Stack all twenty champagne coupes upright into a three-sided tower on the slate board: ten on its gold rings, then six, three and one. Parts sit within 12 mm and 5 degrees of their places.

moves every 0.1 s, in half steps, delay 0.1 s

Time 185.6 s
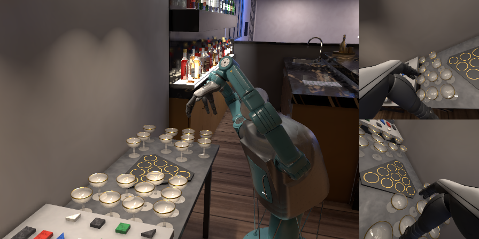C518 R528626671500600500403500476096t515488623i521606624m504606625e588622721 L523592558500600500597500524096t515512623i521394624m504394625e575582508

hold
R500496500 L501496502
R503488500e506488501 L503488500e492498503
R504478502e508474501 L506476501e489492505
R503466500e510462503 L506466501e492482506
R503458500500500503500e511452502 L503458500498500501500e497474510
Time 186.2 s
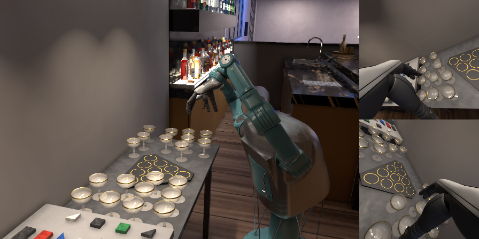C518 R529621671500600500403500476096t515488623i521606624m504606625e589617721 L524587558500600500597500524096t515512623i521394624m504394625e574580509

R503450500e514444502 L501450502e501468514
R503442500e516434498 L501442502e503464518
R500446500e514434499 L500446500501500502500e506462515
R500454500e513442501 L500454500e505466511
R500458500e511448502 L500458500e505466511
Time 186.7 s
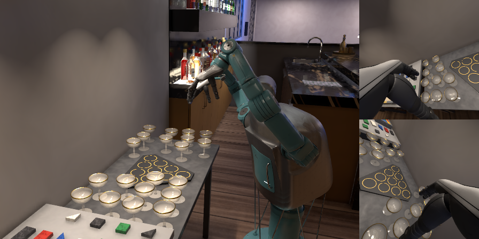C518 R530607671499600500403499476096t515488623i521606624m504606625e593600721 L524573558499600500597501524096t515512623i521394624m504394625e575571513

R500458500e511446502 L500458500e508464511
R500460500e511448502 L500460500e509464508
R499458498e511446502 L500460500e507464510
R498456501e512444499 L500458500e507464512
R498458501e512448499 L500458500e507466512
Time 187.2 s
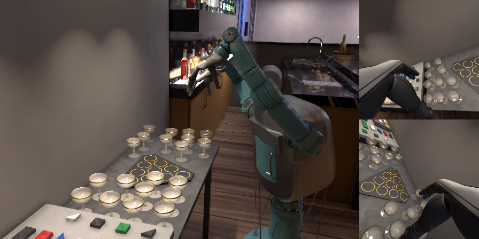C518 R530596671499600500403499476096t515488623i521606624m504606625e597586721 L525562558499600500597501524096t515512623i521394624m504394625e577561516

R500464500e510452500 L499462498e507468510
R499462498e510450500 L497462500e507466512
R500462500e507450500 L498462501e505466511
R500458500e507448500 L500460500e507464512
R499460498e509448498 L499460498e507466512
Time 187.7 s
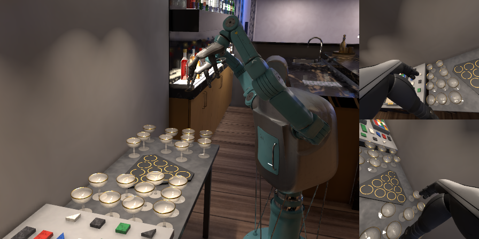C518 R529585671499600500403499476096t515488623i521606624m504606625e599572721 L524551558499600500597501523096t515512623i521394624m504394625e579552519

R499462498e509450498 L497464500e505468511
R497464500e507452500 L497464500e505466511
R498462501500500500500e506450498 L498462501499500498500e507466512
R498462501e506450498 L497462500e505466514
R497464500e504452499 L497466500e503468508
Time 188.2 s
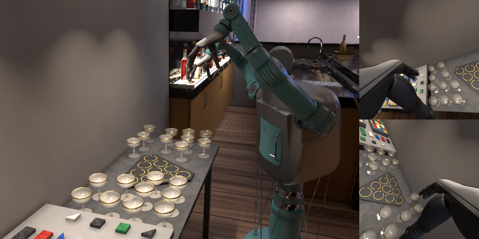C518 R529575671500600500403500476096t515488623i521606624m504606625e601558721 L524541558500600500597500524096t515512623i521394624m504394625e580543522

R497472500500500500500e502458503 L496474498e503474500
R499484498e501474502 L496484498e500484500
R499496498e497490500 L497496500
R497500500499500498500e497500500 L497500500502500499500
hold
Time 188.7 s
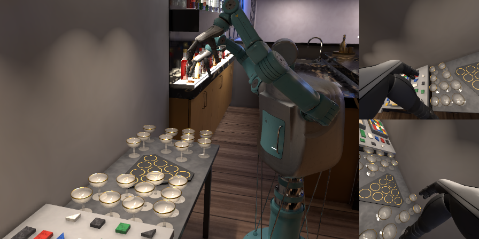C518 R528571671500600500403500476096t515488623i521606624m504606625e601552721 L523538557500600500597500524096t515512623i521394624m504394625e580539523

R500498500500500500500
hold
hold
R498500504498502501500
R489500513497506502500
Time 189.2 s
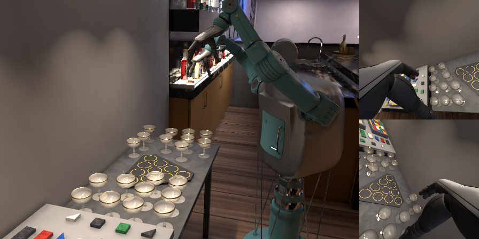C518 R528571671500600500403500477096t515488623i521606624m504606625e601553721 L523537557500600500597500524096t515512623i521394624m504394625e581539523

R477502527492510503500
R464506542489516505500
R451512555485520506500e480556517
R440522567480526507500e470570517
R430538574479530505500e465576513
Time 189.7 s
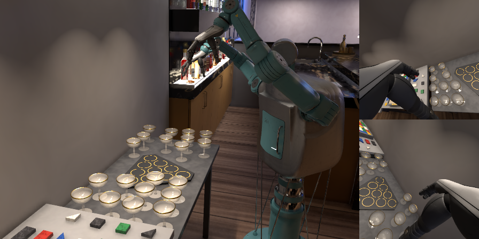C518 R517574682494599488400493493096t515488623i521606624m504606625e597564724 L523537557500600500597500524096t515512623i521394624m504394625e581539523

R424554576480534503500e460578507
R418572570479534498500e450586499
R412590559481534494500e438590491
R409608545486534491500e433590477
R407616521490532490500e427586464
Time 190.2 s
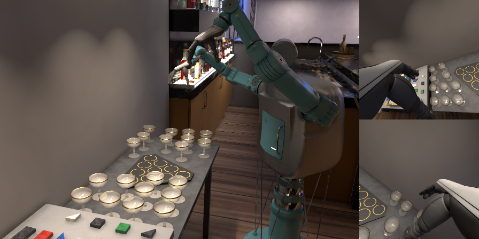C518 R495594699491596472403498524096t515488623i521606624m504606625e583587723 L523537558500600500597500524096t515512623i521394624m504394625e581539523

R409624497493530488500
R411622473499526486500
R417614452505522484500
R423602432511518485500
R432586421516512488500
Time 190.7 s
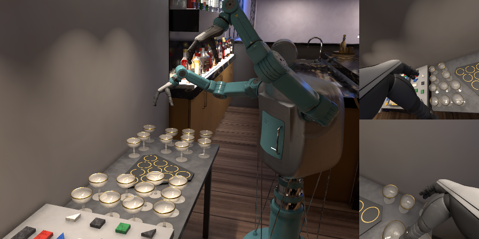C518 R472625690499596473411511545096t515488623i521606624m504606625e561604706 L523537558500600500597500524096t515512623i521394624m504394625e581539523

R440568415520508493500
R447550415522506496500
R457532418522504499500
R466518426520504500500
R472508438518502501500
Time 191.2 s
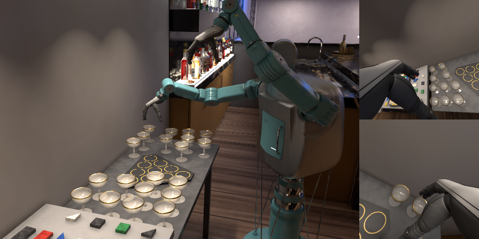C518 R460637669502600491414506551096t515488623i521606624m504606625e547607685 L523537557500600500597500524096t515512623i521394624m504394625e581539523

R479502451515500504500
R486500463512500503500
R492498479
R498500491503500500500
R500500500
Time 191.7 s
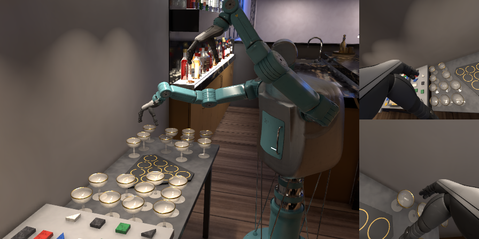C518 R456637661500600500415500552096t515488623i521606624m504606625e543606676 L523537557500600500597500524096t515512623i521394624m504394625e581539523

hold
hold
hold
B506501494
B516504481
B528507467
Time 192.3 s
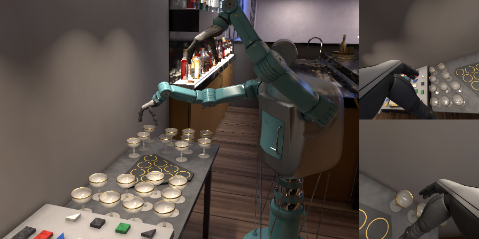C518 R455637665500600500416500554096t515488623i521606624m504606625e542606678 L520537559500600500598500521096t515512623i521394624m504394625e576539523

B539509455
B549510444
B555511436
B559512431
B561512429
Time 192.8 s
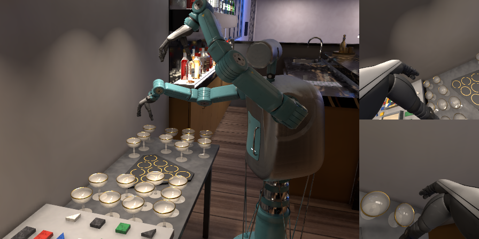C518 R448637694500600500430500571096t515488623i521606624m504606625e536606688 L488537577500600500600500499096t515512623i521394624m504394625e535539530

B561512430
B557511434
L501500502 B551510441
B543509450
B533507462
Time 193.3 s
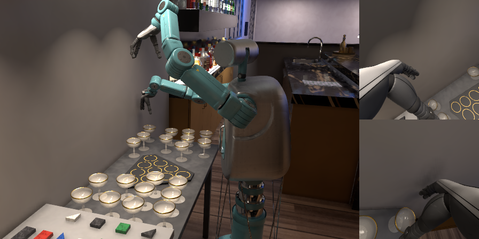C518 R448638728500600500449500586096t515488623i521606624m504606625e532606700 L458537604500600500597500475096t515512623i521394624m504394625e493539547

B521505475
B509502489
hold
hold
hold
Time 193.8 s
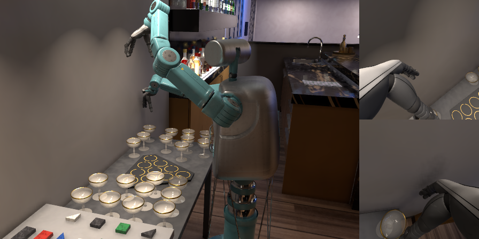C518 R450637734500600500453500588096t515488623i521606624m504606625e532606702 L454537610500600500596500471096t515512623i521394624m504394625e486539551

hold
hold
hold
R500504500 L498504497
R500510500 L494512492e491504482
R503526500 L487526482e484508462
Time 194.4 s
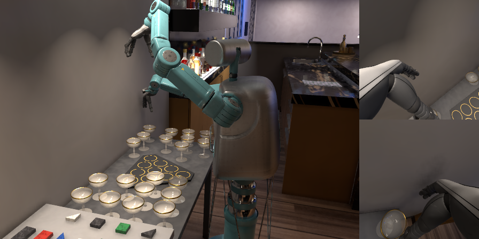C518 R449638734500600500453500588096t515488623i521606624m504606625e532606702 L454538610500600500596500471096t515512623i521394624m504394625e485540550

R507542500 L480540470e479512444
R507560500 L472558458500502500500e473520426
R506570501 L466572450e477520411
R504570499 L463582446500504500500e482524404
R503560500500502500500 L460586442500506497500e482538411
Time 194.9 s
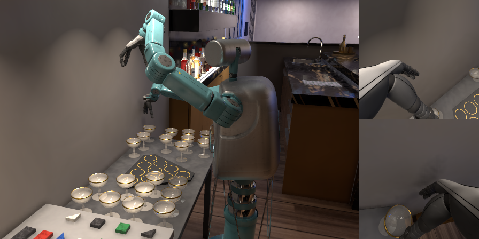C518 R451652734500600500453500588096t515488623i521606624m504606625e535613701 L447552600500600500595500470096t515512623i521394624m504394625e479545529

R503544500 L459588441500506497500
R500530500 L459588441500506500500
L460586442500506500500
L462586441500506500500
R500500500 L459586441500508500500
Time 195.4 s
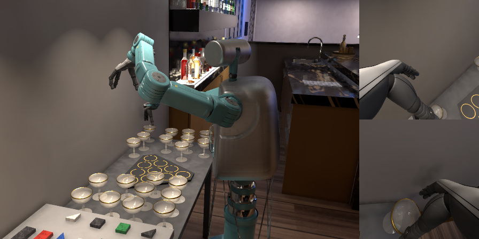C518 R451661734500600500454500589096t515488623i521606624m504606625e535616700 L436576584500600500593500464096t515512623i521394624m504394625e476560509

L459588441500508500500
L459588441500506500500
L460586442500506500500
L460586442500506500500
L460588442500508500500
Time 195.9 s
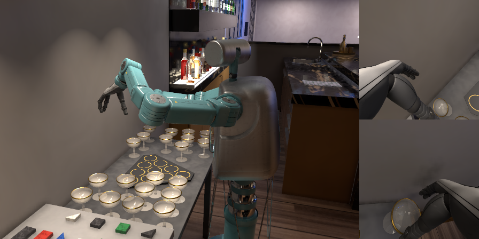C518 R451661734500600500454500589096t515488623i521606624m504606625e535616700 L426597570500600500591500459096t515512623i521394624m504394625e478573497

L459588441500508500500
L460586442500506500500
L462586441500506500500
L462588441500506500500e516528478
L459588441500506500500e516522481
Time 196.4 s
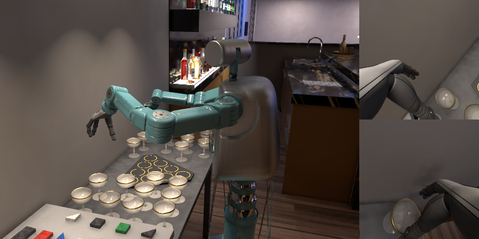C518 R451661734500600500454500589096t515488623i521606624m504606625e535616700 L415623553501600500588500452096t515512623i521394624m504394625e483586486

L459586441500506500500e510526490
L460588442500506500500
L460586442501506502500
L463584446
L465578449498502501500
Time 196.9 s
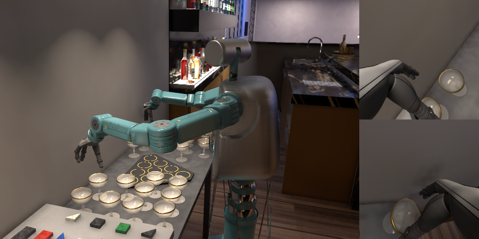C518 R451661734500600500454500589096t515488623i521606624m504606625e535615700 L404646537501600501585500447096t515512623i521394624m504394625e485594486

L471564457498502501500
L476550468
L486534481
L492518489
L496508495
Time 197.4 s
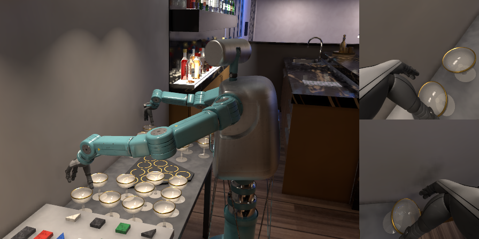C518 R451661734500600500454500589096t515488623i521606624m504606625e535615700 L398660528500600500585500447096t515512623i521394624m504394625e483599489

hold
hold
hold
L502514499
L504528499
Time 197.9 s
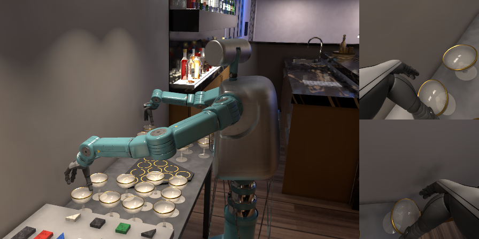C518 R451661734500600500454500589096t515488623i521606624m504606625e535615700 L398662528500600500585500447096t515512623i521394624m504394625e483600490

L504536499
L502536499t500498501i500502501m500503500
L500532500t500492501i500508501m500508500
L500524500t500489501i500511501m500512500
L500514500t500493500i500506500m500510500
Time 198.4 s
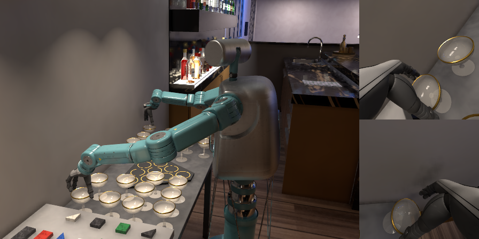C518 R451661734500600500454500589096t515488623i521606624m504606625e535615700 L398670528500600500585500447087t515504624i521403626m504402625e483604491

L500508500t500495500i500504500m500505500
Lt500497501i500502501m500499500
L500502500t500491502i500505501m500501500
Lt500486502i500508501m500503500
Li500509501m500504500
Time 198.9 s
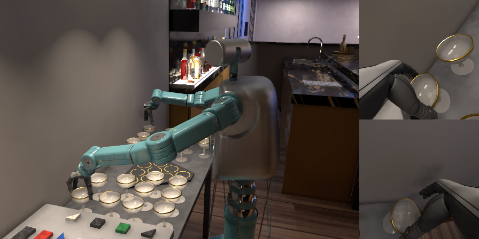C518 R451661734500600500454500589096t515488623i521606624m504606625e535615700 L398671528500600500585500447081t515501625i521405626m504405625e483604492

L500500500t501487501
L500490500m500504500e495488496
L500476500
L500452500i499509501
L504434505
L508414511500502500500
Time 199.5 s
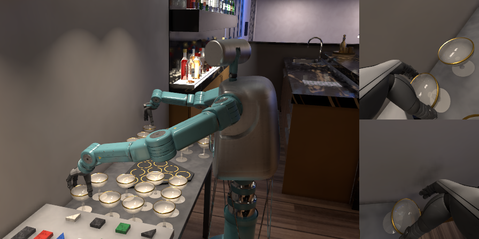C518 R451661734500600500454500589096t515488623i521606624m504606625e535615700 L398664528500600500585500447081t516501625i521405626m504405625e483599489

L517404520500504500500
L530404530500504500500
L542414541500506500500
L554432557502508499500
L565450569502510499500e509478486
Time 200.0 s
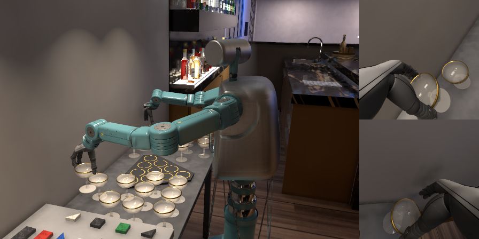C518 R451661734500600500454500589096t515488623i521606624m504606625e535615700 L406641536500600500582500443081t516501625i521405626m504405625e487591483

L573472576499510498500e507482490
L575488579499510498500
L576502580502510499500
L578510579502512499500
L578516579502512499500
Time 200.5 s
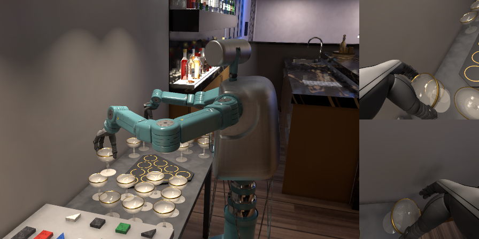C518 R451661734500600500454500589096t515488623i521606624m504606625e535616700 L426636556500600500577500436081t516501625i521405626m504405625e487590482

L575518579500510500500
L575520579500510500500
L576520580500510497500e474510536
L576520580500510497500e472510543
L575518579500512500500e471514548
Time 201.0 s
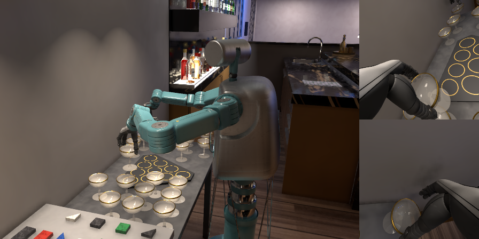C518 R451661734500600500454500589096t515488623i521606624m504606625e535615700 L446641578501600500570500429081t516501625i521405626m504405625e481593491

L577520578500512500500e470520557
L577520578500510500500e470524564
L575520579502510499500e473526575
L575520579502510499500e475526578
L577524578500510500500e478528585
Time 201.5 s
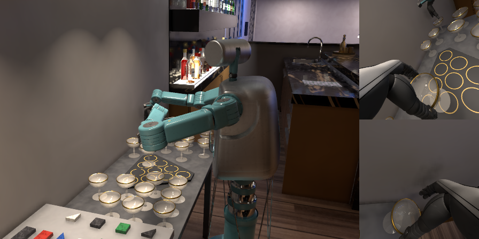C518 R451661734500600500454500589096t515488623i521606624m504606625e535616700 L466647599501600500563500422081t516501625i521405626m504405625e473599508

L576528576500510500500t499488501e486532589
L573530576500508500500e493534592
L568534569500506500500e501536589
L555536559e506534572
L542536544e510530555
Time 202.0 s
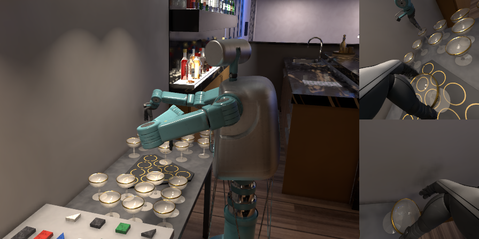C518 R451661734500600500454500589096t515488623i521606624m504606625e535616700 L486655618501600500558499418081t515501625i521405626m504405625e472608531

L525532524e510524530
L513526511e507518512
L502514503
hold
hold
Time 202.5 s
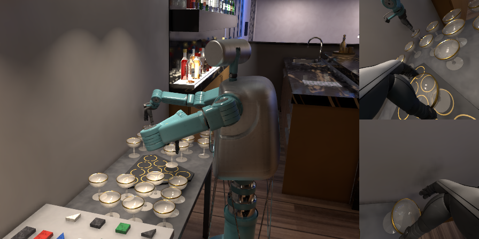C518 R451661734500600500454500589096t515488623i521606624m504606625e535616700 L490662623500600500557500418081t515500625i521405626m504405625e474612536

hold
R500514500 L500508500t501488501
R498530501 L500518500
R497538500 L500522500
R500538500t500502501i500498501m500497500 L500520500
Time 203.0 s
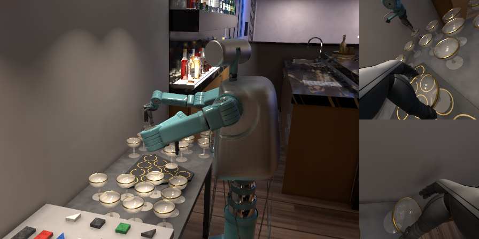C518 R451665734500600500454500589096t515488623i521606624m504606625e534617699 L490664623500600500557499418081t515501625i521405626m504405625e474614535

R502532499t500508501i500492501m500492500 L500514500
R500524500t500511501i500489501m500488500 L500510500498500501500t501491501i500507501m500503500
R500514500t500507500i500494500m500490500 Lt500497500i500502500m500501500
R500508500t500505500i500496500m500495500 L500502500t500501500i500499500m500499500
Ri500498501m500501500 Lt500501500i500499500m500498500
